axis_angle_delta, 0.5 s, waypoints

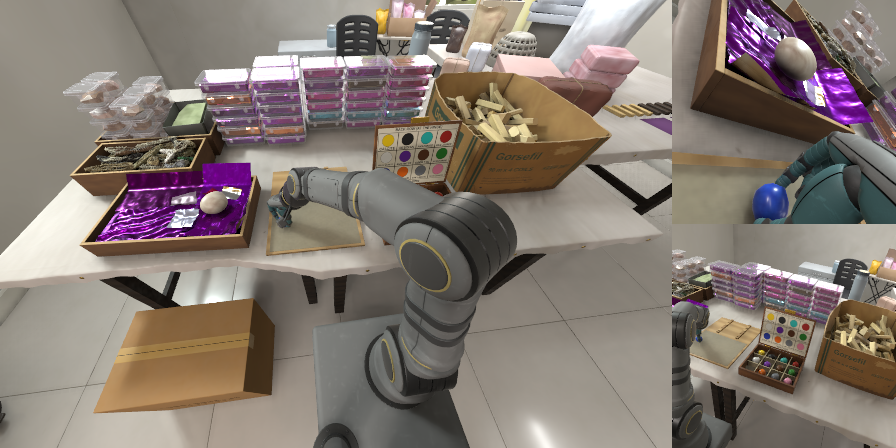R 441 244 29, 0 0 -100, 72 70 0, 18, tips 13 18 104, 13 60 106, 5 37 62. Base. Camera 15 149 525, 62 -9 -78, -14 -99 0

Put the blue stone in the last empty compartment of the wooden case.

position: -0.1 0.0 -0.3; rotation: -0.59 -0.48 0.65 0.1; gripper: 0.2; thumb: 0.1 0.8 -0.1; index: 0.1 -0.9 -0.2; middle: 0.0 0.0 -0.3
base: 0.0 0.0 0.0
